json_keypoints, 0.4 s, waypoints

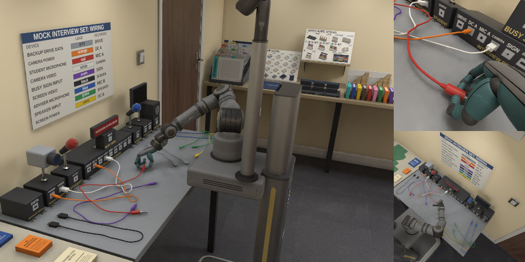R 443 45 6, -13 40 -91, 95 31 0, 3, tips 15 27 90, 15 48 91, 6 38 53. Base. Camera -294 1425 806, 31 -88 -36, -94 -34 4
{"arm": {"points": [458.5, -3.3, 114.6, 432.1, 41.5, 5.8, 454.0, 48.7, 5.9], "thumb": [14.7, 27.1, 89.8], "index": [15.4, 47.9, 91.2], "middle": [5.7, 37.6, 53.0]}, "base": [0.0, 0.0, 0.000]}

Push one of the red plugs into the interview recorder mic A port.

{"arm": {"points": [460.6, -9.3, 107.5, 435.3, 35.5, -1.4, 454.3, 41.9, -1.3], "thumb": [16.5, 43.5, 81.3], "index": [19.0, 32.0, 81.5], "middle": [5.7, 37.6, 52.9]}, "base": [0.1, -0.2, 0.000]}
